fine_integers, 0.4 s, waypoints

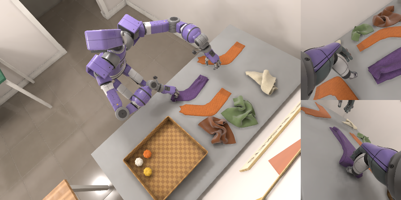R 490 7 20, 19 9 -98, 89 39 21, 13, tips 15 35 123, 21 61 125, 4 63 125, -13 59 122. L 656 278 135, 0 1 -100, -99 16 0, 47, tips 15 -16 124, 21 -78 125, 4 -78 125, -13 -78 122. Base. Camera 885 -509 1311, -37 27 -89, 84 52 -19
48963,664,2048,16466,25263,2721,1273,1535,3454,12347,2097,6114,12505,401,6339,12464,-1293,5867,12170,65617,27828,13528,-20356,23855,44,4696,1521,-1563,12439,2126,-7751,12528,439,-7768,12528,-1257,-7846,12181,0,0,0

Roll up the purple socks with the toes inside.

49182,701,2339,16674,25713,1698,1599,1536,3130,12390,2096,6269,12556,401,6331,12464,-1294,6032,12177,65619,27824,13529,-20355,23855,44,4741,1507,-1560,12375,2135,-7820,12536,442,-7786,12532,-1217,-7861,12206,-1,10,0
